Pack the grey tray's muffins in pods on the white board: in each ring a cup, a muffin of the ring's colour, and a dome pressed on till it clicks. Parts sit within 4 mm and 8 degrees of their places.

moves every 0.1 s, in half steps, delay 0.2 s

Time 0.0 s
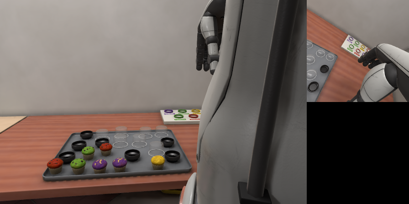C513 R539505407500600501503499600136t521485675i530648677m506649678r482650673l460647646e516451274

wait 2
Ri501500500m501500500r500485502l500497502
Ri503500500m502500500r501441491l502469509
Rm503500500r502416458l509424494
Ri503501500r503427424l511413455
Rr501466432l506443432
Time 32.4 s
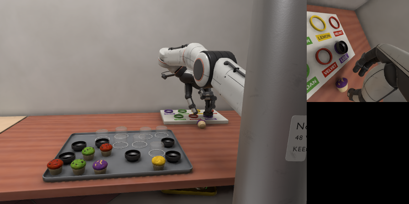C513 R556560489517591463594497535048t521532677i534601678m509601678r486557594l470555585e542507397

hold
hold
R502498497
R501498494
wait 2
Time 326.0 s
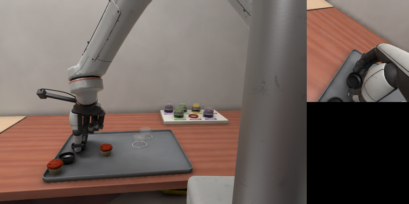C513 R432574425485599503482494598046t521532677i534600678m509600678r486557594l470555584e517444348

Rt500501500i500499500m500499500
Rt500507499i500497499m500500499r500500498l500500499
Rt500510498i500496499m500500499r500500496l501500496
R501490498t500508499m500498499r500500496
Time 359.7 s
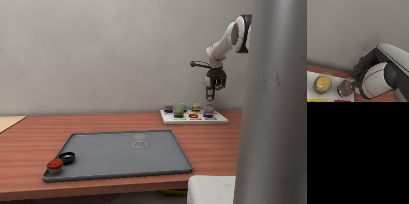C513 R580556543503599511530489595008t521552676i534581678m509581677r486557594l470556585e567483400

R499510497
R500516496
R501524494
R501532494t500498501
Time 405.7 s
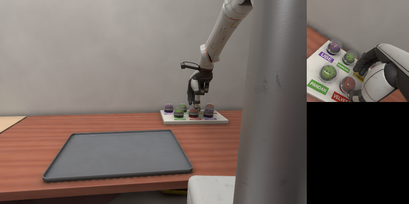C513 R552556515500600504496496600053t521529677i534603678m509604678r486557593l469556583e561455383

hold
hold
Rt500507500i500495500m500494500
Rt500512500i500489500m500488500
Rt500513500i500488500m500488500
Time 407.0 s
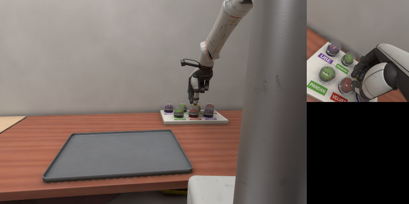C513 R552555515500600504496496600005t522554676i533581678m509581677r486557593l470555584e561455383

Rt500504499i500497499m500498499r500500499l501500499
Rt499490504i501504502m500505503r500500503l501500503
Rt500499501i500501500m500499500r500501500l501500500
Rt499493503i501503502m500503502r500500502l500500502
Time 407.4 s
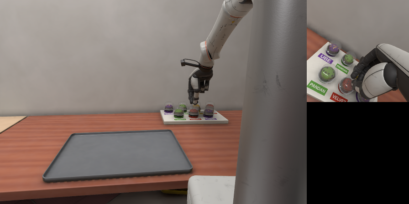C513 R552555515500600504496496600000t522559674i533578677m509578676r486557592l470555583e561455383

hold
hold
Rt500499500m500501500
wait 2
R501498498503500499500
hold
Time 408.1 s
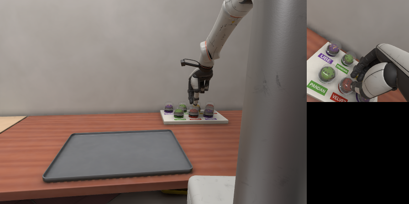C513 R552555515500600504496496600007t521552677i534581679m509581678r486557594l470555585e561455383

hold
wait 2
R501500498
hold
R501500498
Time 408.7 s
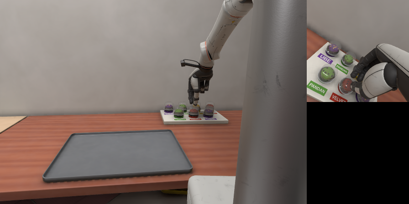C513 R552555515500600505495495600008t521552677i534581679m509581678r486557594l470555585e561454383

R501502498
R501504498
R501506498
R499508497
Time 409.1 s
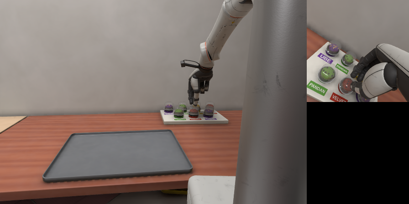C513 R552556515500600505495495600008t521552677i534581679m509581678r486557594l470555585e561455383

R500510496
R500514496
R501522494i499500499
R501530494
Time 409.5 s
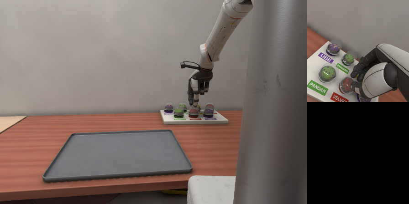C513 R552557515500600505496495600008t521552677i534581679m509581678r486557594l470555585e561455383

R502536492
R501540491
R501542491t502501500i500499500m500501501
hold
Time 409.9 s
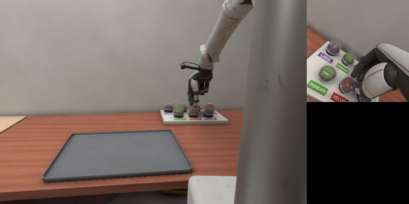C513 R552557515500600506495494600009t520551677i533582678m509580677r486557594l470555585e561455383

Rm500502501
hold
Rt503501500i500498499
R501528494t503494500i500504499m500508501
R502502497t503486500i500511499m500516501
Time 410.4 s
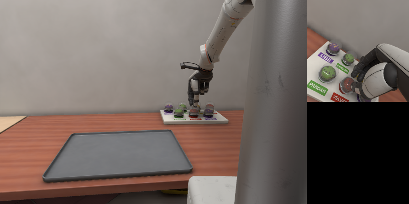C513 R552557515500600506496494600009t520552676i534583678m509581677r486557594l470555585e561455384

R501484498t503478500i500519499m500521501
R500478500t501477500i500521499m500529501
R501482498t499488500i500513500m500513500
Rt498497500i500504501m500502500
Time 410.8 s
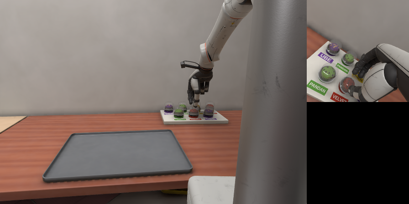C513 R552555515500600505496495600048t523532676i534600677m509602678r486557594l470555585e561455383

Ri500498501
Rm500496500
Rm500498500
hold
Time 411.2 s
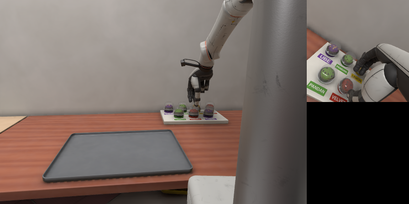C513 R552555515500600505496495600054t521529676i534604678m509604678r486557594l470555585e561454383

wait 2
R501500498
hold
R501500498497500501500
hold
R501498498500500500500
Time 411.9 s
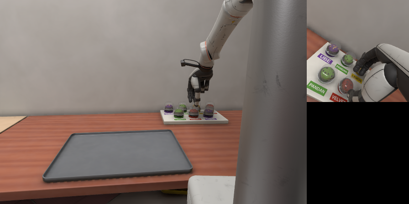C513 R552555515500600505496495600053t521529676i534604678m509604678r486557594l470555585e561455383

hold
hold
hold
hold
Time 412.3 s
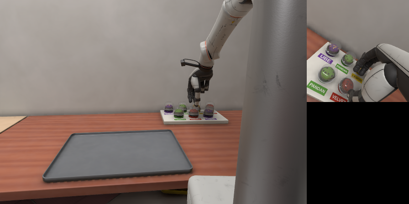C513 R552555515500600504496496600053t521529676i534604678m509604678r486557594l470555585e561455383

hold
R502508497
R499520497
R499532497
R501534498
R501528498
R501518498
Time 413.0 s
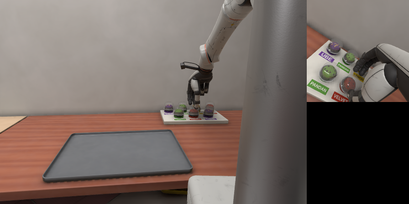C513 R552560515500600504495496600053t521529676i534604678m509604678r486557594l470555585e561457385

hold
hold
hold
R501498498
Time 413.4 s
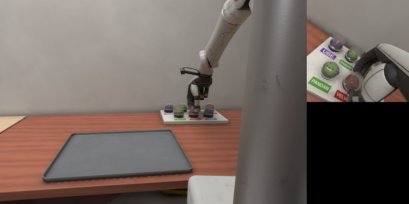C513 R552564515500600504496496600053t521529676i534604678m509604678r486557594l470555585e561458385

Rt500502500i500498500m500497500
Rt500504500i500496500m500495500
Rm500495500
Rt500504500i500496500m500495500
Rt500499500i500496500m501500500
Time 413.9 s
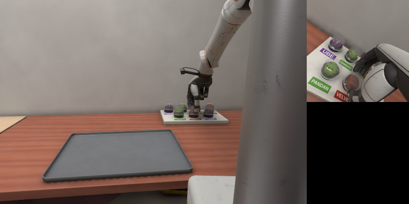C513 R552564515500600504496496600047t522531676i534601678m509600678r486557594l470555585e561458385

Rt500501500i500501500m500499500
Rt500505499i499500500m500498499r500500498l500500498
Rr500500496l501500496
Ri500498500m500497499r500500496
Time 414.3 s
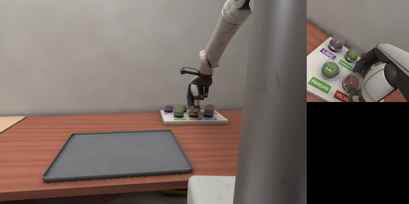C513 R552564515500600504496496600047t522531677i534600678m509599678r486557594l470555585e561458385

R501492498r500500496l501501496
R501486498r500500496l501501496
Rr500500496
Rr500501496l500501497
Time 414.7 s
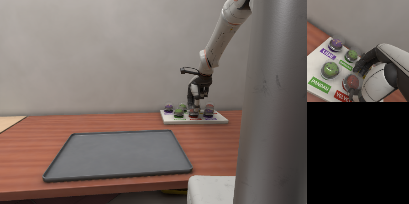C513 R552563515500600504496496600046t522532676i534600678m509599678r486557588l470556579e561457385

hold
hold
R501502498r499502498
R501508498
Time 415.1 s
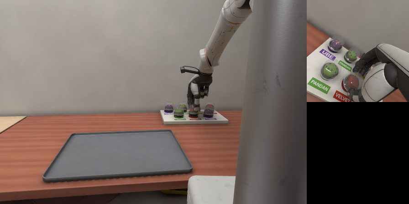C513 R552562515500600504496496600046t522532676i534600678m509599678r486558585l470557576e561457385

R501508498
hold
hold
Rt500503500
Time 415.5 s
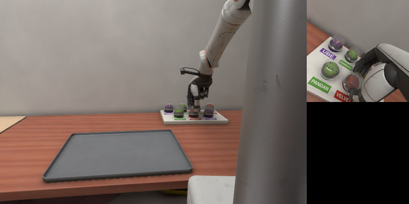C513 R552564515500600504496496600046t521532677i534600678m509599678r486559584l470557576e561458386

Rt500501500i500499500m500499500
Rt500499500i500501500m500501500
Rt500499500i500502500m500502500
Rt500498500i500503500m500502500
Rt500498500i500503500m500503500
Rr500500501
Rm500503500r500499503l500498503
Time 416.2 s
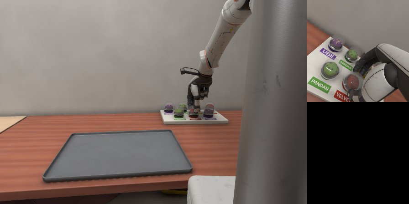C513 R552564515500600504496496600051t521530676i534603678m509601678r486559584l470557576e561458386

R501494498l500498506
R501482498r500500503
R501464498r500500503l501500505
R501436498r500500503
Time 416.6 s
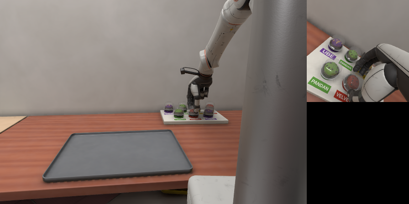C513 R552563515500600504496496600053t521529676i534604678m509604678r486558587l469555581e561457385

R501416494r500500503
R503408472r500500503
R504416446r500500503
R505438419r500499502l500500501
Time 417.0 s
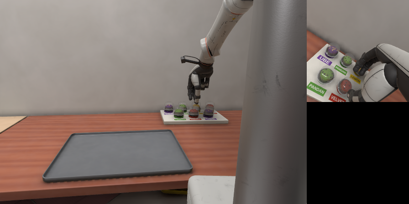C513 R553547513500600504496496600053t521529676i534604678m509604678r486558591l470556584e561450379

R505464403r500499502
R505482398
R506490405l501500500
R505496426
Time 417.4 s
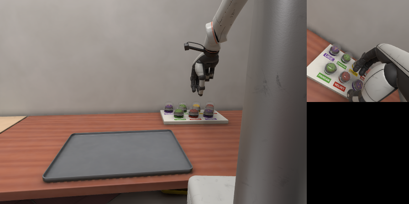C513 R553537494500600505496495600054t521529676i534604678m509604678r486557594l469556585e562437361

R503498453
R500500477
hold
hold
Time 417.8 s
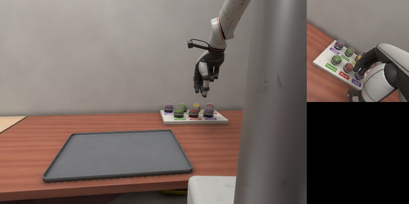C513 R554536483500600505496495600054t521529676i534604678m509604678r486557594l470556585e562432352

hold
hold
R502498497
hold
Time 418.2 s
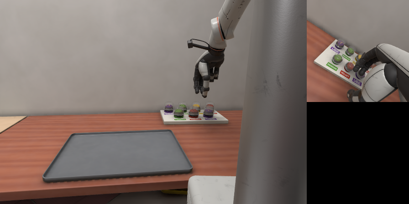C513 R554536483500600504496496600054t521529676i534604678m509604678r486557594l470556585e562432352

hold
hold
hold
hold
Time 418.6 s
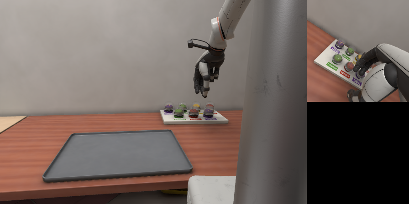C513 R554536482500600504496496600054t521529676i534604678m509604678r486557594l470556585e562432352

R501498498
hold
hold
hold
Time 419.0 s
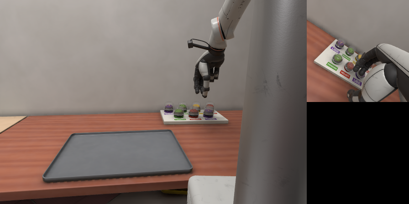C513 R554536482500600504496496600054t521529676i534604678m509604678r486557594l470556585e562432352

done
